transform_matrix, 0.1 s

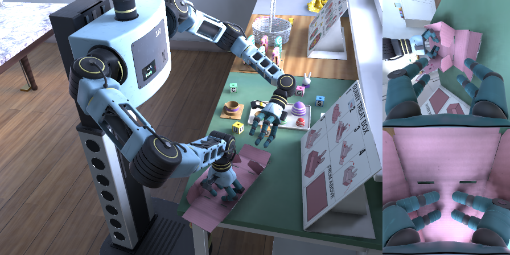R 356 -87 732, 1 -1 -100, -97 24 -1, 18, tips 19 -17 107, 19 16 106, -19 16 106, -19 -17 106. L 419 128 824, -20 -84 -51, 12 49 -86, 65, tips 18 41 131, 19 -41 131, -19 -41 131, -19 30 131. Base. Camera 647 -873 1648, -35 72 -60, 92 39 -7
right matrix: -0.236 -0.972 0.005 0.356 -0.972 0.235 -0.008 -0.087 0.006 -0.007 -1.000 0.732; gripper: 0.018; thumb: 0.019 -0.017 0.107; index: 0.019 0.016 0.106; middle: -0.019 0.016 0.106; ring: -0.019 -0.017 0.106
left matrix: -0.972 0.122 -0.200 0.419 0.234 0.493 -0.838 0.128 -0.004 -0.862 -0.507 0.824; gripper: 0.065; thumb: 0.018 0.041 0.131; index: 0.019 -0.041 0.131; middle: -0.019 -0.041 0.131; ring: -0.019 0.030 0.131
base: 0.000 0.000 0.000

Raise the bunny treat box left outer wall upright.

right matrix: -0.235 -0.972 -0.006 0.355 -0.972 0.235 -0.002 -0.088 0.003 0.005 -1.000 0.722; gripper: 0.021; thumb: 0.019 -0.019 0.109; index: 0.019 0.019 0.108; middle: -0.019 0.019 0.109; ring: -0.019 -0.018 0.108
left matrix: -0.972 0.101 -0.211 0.429 0.234 0.417 -0.878 0.145 -0.001 -0.903 -0.429 0.802; gripper: 0.066; ring: -0.019 0.040 0.131
base: 0.000 0.000 0.001
